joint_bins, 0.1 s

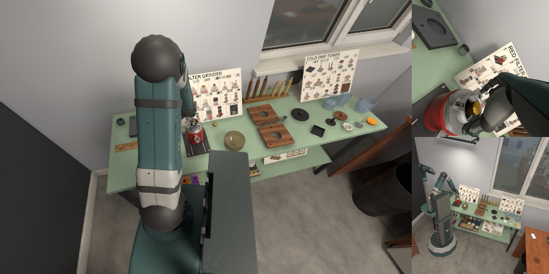R joints 90 31 123 -13 -26, 58 -509 161, -26 -7 -96, 35 -94 -3, 51, tips 15 2 124, 15 91 125, 7 43 74. Torso joints 719. Base. Head -86 54. Camera -55 100 861, 4 -58 -81, -100 -7 0

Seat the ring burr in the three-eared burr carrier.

127 121 128 135 129 137 128 128 128 128 128 128 128 128 128 128 128 128 128 128 128
